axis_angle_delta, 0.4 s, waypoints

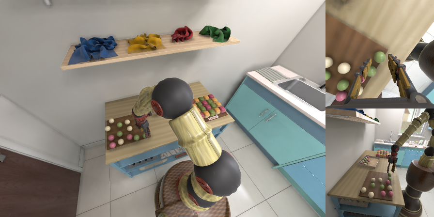R 485 189 941, 0 0 -100, -83 -55 0, 56. Base. Camera 49 172 1742, 61 -19 -77, -29 -96 0

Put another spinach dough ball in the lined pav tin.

position: -0.1 0.1 -4.5; rotation: 0.76 0.65 -0.06 0.5
base: 0.0 0.0 0.0
